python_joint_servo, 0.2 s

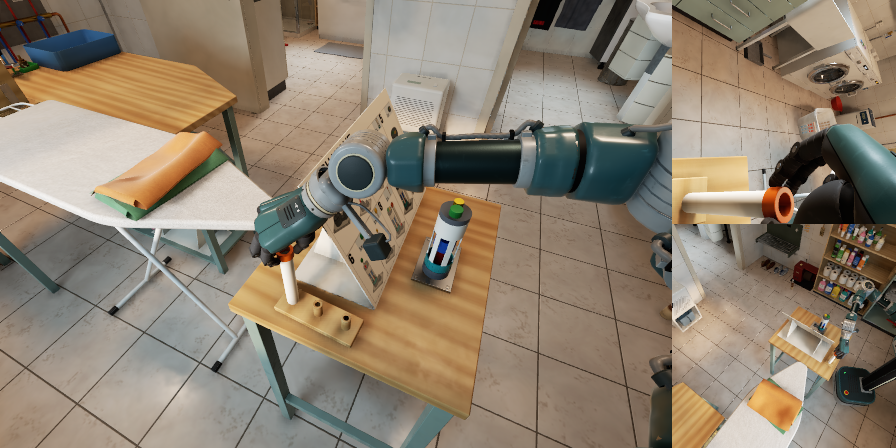R joints 103 35 -106 108 111 -38 -55, 486 63 164, 36 13 -92, -36 93 -1, 24, tips 15 25 124, 24 64 125, 7 65 125, -10 40 66, -21 39 59. Torso joints 671. Base. Head -3 45. Camera 135 -7 576, 71 -3 -70, -5 -100 0
arm.servo_j([1.792, 0.613, -1.842, 1.893, 1.937, -0.672, -0.962])
arm.gripper.move(0.024)
arm.move_thumb(0.015, 0.025, 0.124)
arm.move_index(0.024, 0.064, 0.125)
arm.move_middle(0.007, 0.065, 0.125)
arm.move_ring(-0.010, 0.040, 0.066)
arm.move_little(-0.021, 0.039, 0.059)
torso.move(0.671)
base.move(0.000, 0.000, 0.000)
head.move(-0.050, 0.779)

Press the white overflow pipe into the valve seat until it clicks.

arm.gripper.move(0.007)
arm.move_thumb(0.017, 0.049, 0.117)
arm.move_index(0.022, 0.052, 0.121)
arm.move_middle(0.006, 0.055, 0.121)
arm.move_ring(-0.010, 0.040, 0.063)
arm.move_little(-0.020, 0.040, 0.056)
head.move(-0.047, 0.780)
